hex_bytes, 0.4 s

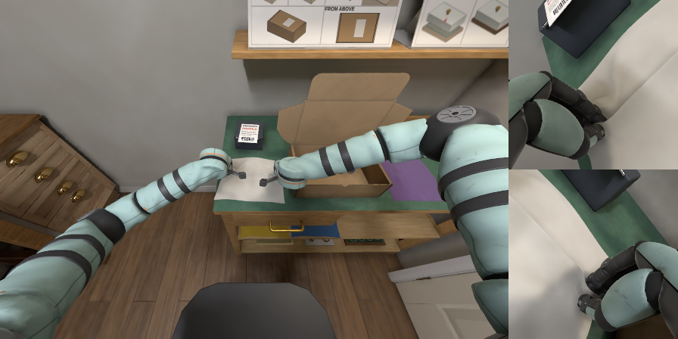R 88 526 373, 0 100 5, -1 -5 100, 0, tips 14 39 100, 18 50 104, 3 49 103. L -97 525 390, 0 100 1, 0 1 -100, 0, tips 11 -42 100, 18 -48 105, 3 -48 104. Base. Head 0 43. Camera 536, 0 79 62, 100 0 0

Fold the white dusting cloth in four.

80181D7AF800800800FFF8018127FE7F97F280180A7EA7FC7FF7F67B2800800800FFF800800800800800800800800800800800800800800
